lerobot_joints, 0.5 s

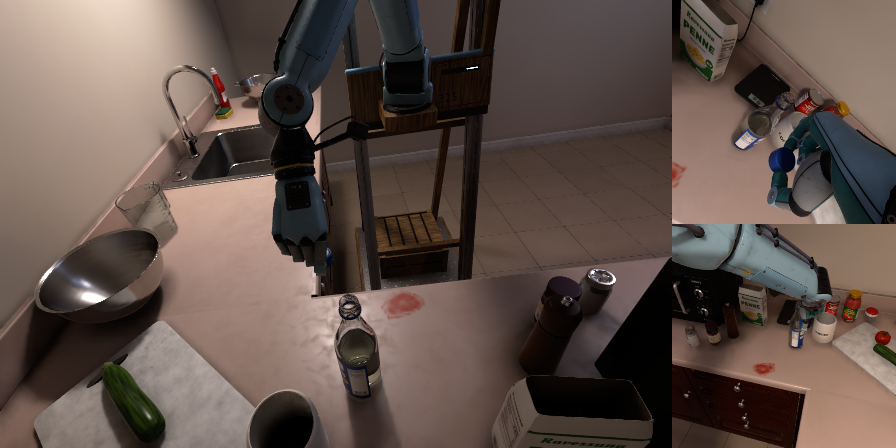R joints 20 38 -12 89 54 31 -72, 858 -329 217, 0 0 -100, 100 5 0, 15, tips 17 26 107, 17 67 108, 6 44 63, -10 41 57, -21 41 52. Torso joints 755. Camera 1224 -267 582, -78 -6 -62, 3 99 -14
{"j1.pos": 19.7, "j2.pos": 38.0, "j3.pos": -12.0, "j4.pos": 88.7, "j5.pos": 53.7, "j6.pos": 31.1, "j7.pos": -71.7, "grip.pos": 16, "thumb_x.pos": 17.1, "thumb_y.pos": 25.5, "thumb_z.pos": 106.7, "index_x.pos": 17.3, "index_y.pos": 66.5, "index_z.pos": 107.7, "middle_x.pos": 6.2, "middle_y.pos": 44.4, "middle_z.pos": 63.4, "ring_x.pos": -10.0, "ring_y.pos": 41.1, "ring_z.pos": 57.2, "little_x.pos": -21.5, "little_y.pos": 40.8, "little_z.pos": 51.8, "t1.pos": 755.1}

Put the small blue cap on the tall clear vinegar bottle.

{"j1.pos": 22.5, "j2.pos": 49.9, "j3.pos": -7.1, "j4.pos": 54.1, "j5.pos": 42.5, "j6.pos": 62.9, "j7.pos": -76.4, "grip.pos": 0, "thumb_x.pos": 16.9, "thumb_y.pos": 31.9, "thumb_z.pos": 104.2, "index_x.pos": 18.3, "index_y.pos": 58.3, "index_z.pos": 104.5, "middle_x.pos": 6.3, "middle_y.pos": 44.8, "middle_z.pos": 62.7, "ring_x.pos": -10.5, "ring_y.pos": 41.5, "ring_z.pos": 56.8, "little_x.pos": -21.4, "little_y.pos": 41.6, "little_z.pos": 51.0, "t1.pos": 755.0}
